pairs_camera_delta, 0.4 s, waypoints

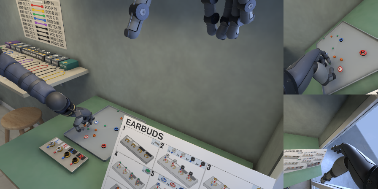R 45 -82 223, -6 87 49, 93 -13 34, 96, tips 15 -12 123, 21 106 124, 4 106 125, -13 107 122, -28 104 102. L -266 161 860, -6 87 48, -55 38 -74, 7, tips 18 -31 107, 18 -62 108, 6 -43 74, -9 -40 66, -21 -39 59. Base. Camera 618, 6 -87 -49

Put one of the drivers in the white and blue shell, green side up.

R: position x=+0 y=+1 z=+1 | L: position x=-1 y=-8 z=+39 rotation rx=+1.0 ry=-8.7 rz=-4.8 grip=-1 thumb thumb_x=+0 thumb_y=+0 thumb_z=+0 index index_x=+0 index_y=+0 index_z=+0 middle middle_x=+0 middle_y=+0 middle_z=+0 ring ring_x=+0 ring_y=+0 ring_z=+0 little little_x=-1 little_y=+0 little_z=-1 | base forward=+0 left=+0 turn_left=+0.0
